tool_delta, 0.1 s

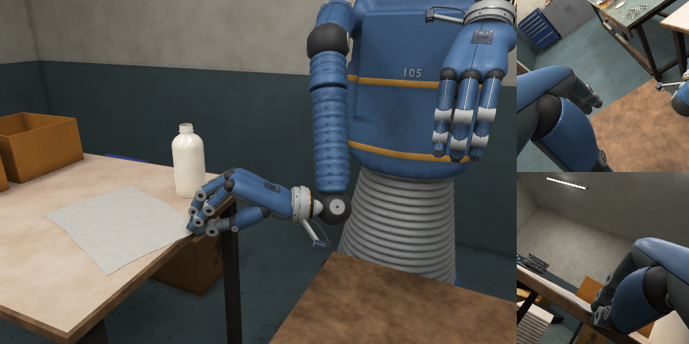R -144 433 769, -85 53 3, -53 -85 1, 0, tips 28 61 200, 38 82 200, 7 82 200, -22 81 194. L 387 222 743, 0 100 0, 50 0 86, 154, tips 26 17 196, 37 -167 198, 7 -168 200, -22 -169 194. Camera 1209, -1 37 93, 100 2 0

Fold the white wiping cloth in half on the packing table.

R501525510516499501500t502534487i498482492m501490495r500501500 L499500500500500500500
